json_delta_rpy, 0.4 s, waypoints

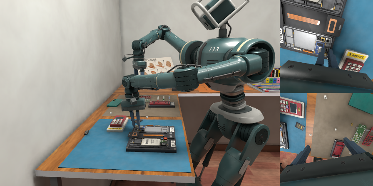R 362 -324 199, 1 0 -100, 0 -100 0, 110. L 479 -36 43, -9 5 -100, 90 -43 -10, 13. Base. Camera 756 898 429, -30 -92 -23, -95 32 -4

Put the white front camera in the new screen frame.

{"right": {"position": {"x": 0.1, "y": 0.0, "z": 0.0}}, "left": {"position": {"x": 53.5, "y": 116.8, "z": 13.8}, "rotation": {"roll": -9.7, "pitch": -0.4, "yaw": 1.0}}, "base": {"forward": 0.0, "left": 0.1, "turn_left": 0.0}}
